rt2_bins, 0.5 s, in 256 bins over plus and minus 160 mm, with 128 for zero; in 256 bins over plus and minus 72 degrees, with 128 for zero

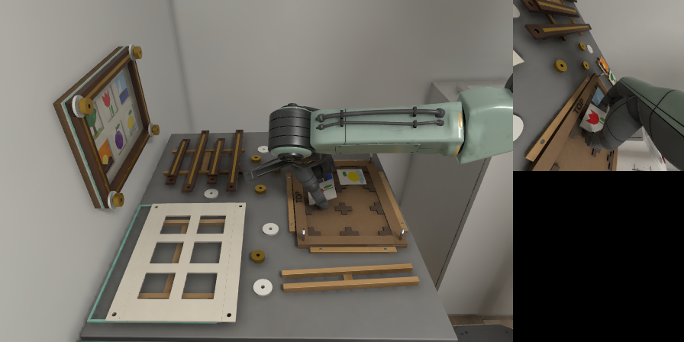R 519 -242 814, -39 -1 -92, -4 -100 3, 36, tips 19 17 149, 19 93 150, 8 53 81, -14 50 71. Base. Camera 644 369 1306, 1 -81 -58, -100 1 -4

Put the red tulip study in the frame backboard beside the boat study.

0 128 128 128 128 128 128 167 129 123 128 127 133 128 128 128 128 128 128 128 128 128 128
